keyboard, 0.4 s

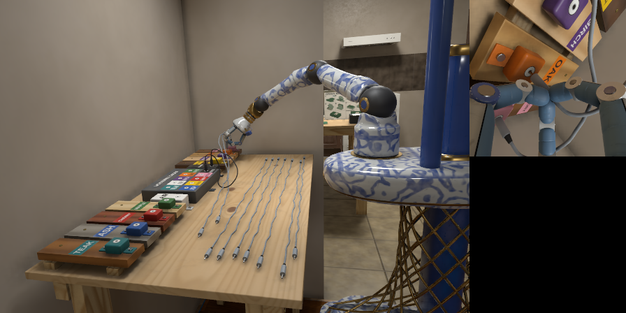R -58 299 1582, -71 70 2, -70 -71 7, 2, tips 0 -7 130, 9 4 133, -9 4 133. Base. Camera 395, -1 23 97, 100 6 0

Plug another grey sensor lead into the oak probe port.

> a1 f8 x2 thumb 0 7 -6 index -10 -6 -9 middle 10 -6 -9
